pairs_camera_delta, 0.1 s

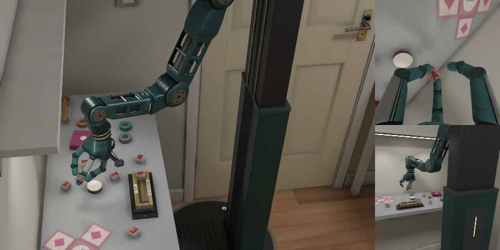R -332 160 1628, -49 81 31, -76 -23 -61, 37, tips 0 -23 153, 28 16 152, -21 12 153. Base. Camera 1258, 3 -78 -62

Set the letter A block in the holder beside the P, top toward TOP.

position x=+22 y=-4 z=+5 rotation rx=+8.6 ry=-18.3 rz=-6.2 grip=-15 thumb thumb_x=+0 thumb_y=+4 thumb_z=-2 index index_x=+0 index_y=+0 index_z=+0 middle middle_x=+6 middle_y=-3 middle_z=-2 | base forward=+0 left=+0 turn_left=+0.0
